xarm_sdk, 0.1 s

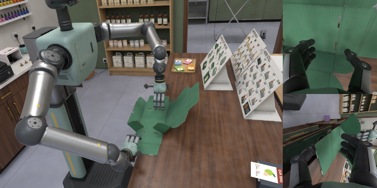R 428 -241 21, -1 87 -50, -1 50 87, 61, tips 0 -41 145, 23 38 146, 0 38 146, -23 38 146. L 505 91 57, 1 -15 -99, -1 99 -15, 81, tips 0 50 146, 23 -48 147, 0 -48 147, -23 -48 147. Base. Camera 707 -989 819, -24 82 -53, 97 23 -8
right.set_servo_cartesian([428.2, -241.4, 21.2, 119.8, 0.3, -179.4])
right.set_gripper_position(410)
right.move_thumb(0.0, -40.6, 145.2)
right.move_index(23.0, 37.9, 146.4)
right.move_middle(0.0, 37.9, 146.4)
right.move_ring(-23.0, 37.9, 146.4)
left.set_servo_cartesian([504.6, 91.3, 57.1, -171.2, 0.6, -179.2])
left.set_gripper_position(547)
left.move_thumb(0.0, 50.4, 145.5)
left.move_index(23.0, -48.2, 146.8)
left.move_middle(0.0, -48.4, 146.9)
left.move_ring(-23.0, -48.4, 146.9)
base.move(0.0, 0.0, 0.0)

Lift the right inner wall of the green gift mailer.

right.set_servo_cartesian([428.2, -243.0, 20.9, 119.8, 0.3, -179.5])
right.set_gripper_position(408)
right.move_thumb(0.0, -40.4, 145.3)
right.move_index(23.0, 37.5, 146.8)
right.move_middle(0.0, 37.5, 146.8)
right.move_ring(-23.0, 37.5, 146.8)
left.set_servo_cartesian([502.1, 73.5, 35.3, -179.1, -0.2, -179.7])
left.set_gripper_position(545)
left.move_thumb(0.0, 50.0, 145.6)
left.move_index(23.0, -48.1, 146.9)
left.move_middle(0.0, -47.6, 147.5)
left.move_ring(-23.0, -48.6, 146.7)
base.move(-0.1, -0.1, 0.0)
